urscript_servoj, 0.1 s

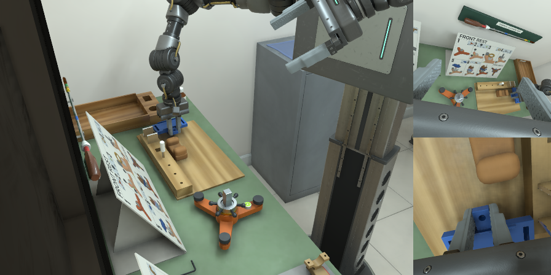R joints 65 81 -113 103 -43 -13 -145, 292 -558 49, 0 0 -100, 95 -31 0, 22. L joints 113 32 -70 129 -67 -8 -12, 483 25 590, 51 -65 -56, -57 -75 34, 110. Torso joints 918. Base. Camera 1062 406 843, -58 -59 -56, -71 71 -2
servoj([1.1335, 1.4102, -1.9742, 1.7899, -0.7524, -0.2268, -2.5319]) # right
rq_move(205) # right
servoj([1.9727, 0.5570, -1.2154, 2.2486, -1.1671, -0.1455, -0.2015]) # left
rq_move(0) # left
set_torso([0.918])
set_base([0.000, 0.000, 0.0000])

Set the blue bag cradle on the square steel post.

servoj([1.2136, 1.4252, -1.9067, 1.9129, -0.9220, -0.2656, -2.3196]) # right
rq_move(230) # right
servoj([1.9706, 0.5609, -1.2148, 2.2490, -1.1658, -0.1446, -0.2047]) # left
set_base([0.000, 0.000, -0.0001])
